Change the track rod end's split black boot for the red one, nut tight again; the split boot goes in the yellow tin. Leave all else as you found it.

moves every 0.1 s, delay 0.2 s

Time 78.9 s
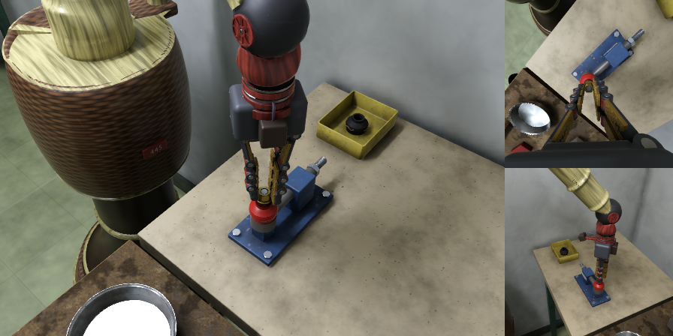C547 R506633363500600500600500495018e453495424

R498499500500559500500
R498499500500559500500
R499499500500559500500
R499499500500559500500
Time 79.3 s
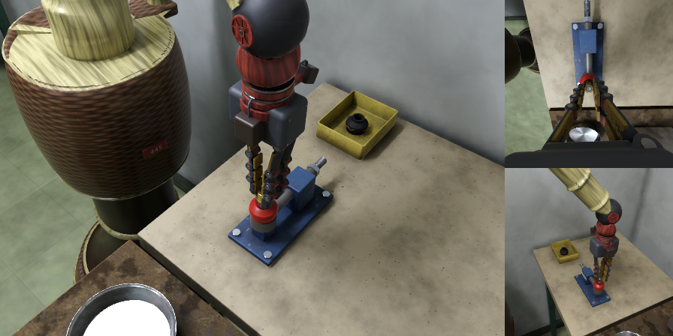C547 R506633363500600500563500422018e453495424

R499499500500559500512
R499499500500559500500
R499499500500555500500
R499499500500536500500
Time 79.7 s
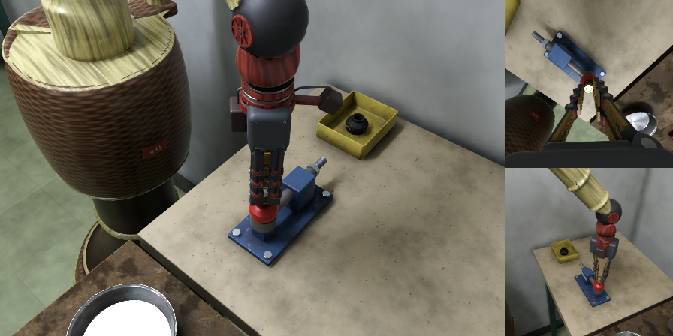C547 R506633363500600500484500401018e453495424

R498498500500515500500
hold
hold
hold
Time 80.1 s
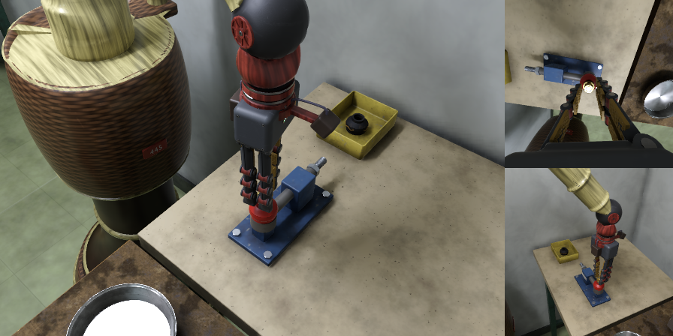C547 R506633363500600500454500411030e453495424

hold
R499499500500477500500
R499499500500454500500
R499498501500442500500
R499498501500442500500
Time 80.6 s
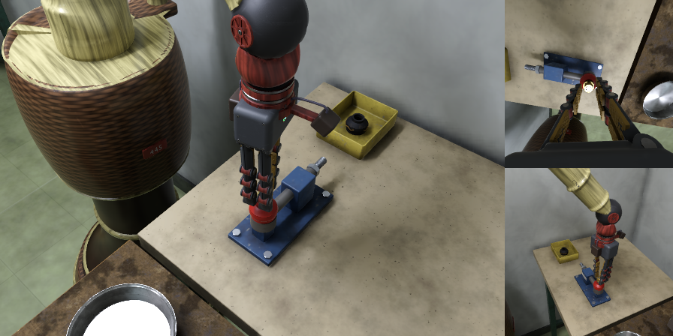C547 R506633363500600500473500404030e453495424

R499498501500442499500
R498499500501442499500
R498499500500441500500
R498499500500441500500
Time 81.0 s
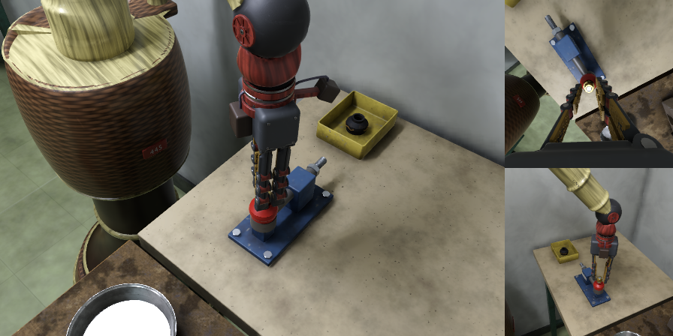C547 R506633363500600500552500415030e453495424

R499498500500442500500
R499498500500442500500
R499498500500442500500
R498499500500442500500
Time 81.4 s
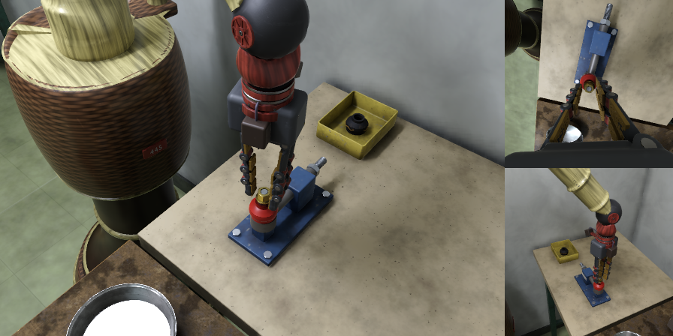C547 R506633363500600500598500481030e453495424

R498498500500442500500
R499498500500442500500
R499498500500441499500
R499499500500441500500
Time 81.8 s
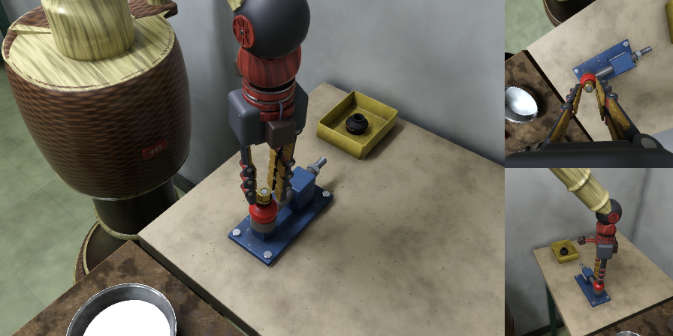C547 R506633363499600500581501559030e453495424

R498499500500442500500
R499498501500442500500
R499498501500442500500
R499498500500442500500
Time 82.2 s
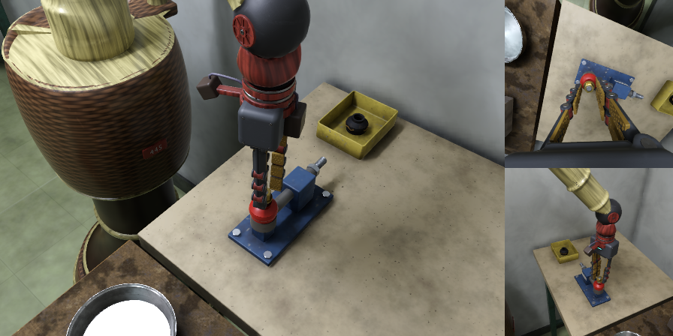C547 R506633363500600500511500599030e453495424

R498499500500442500500
R498499500500442500500
R498499501500441500500
R499498500500441499500
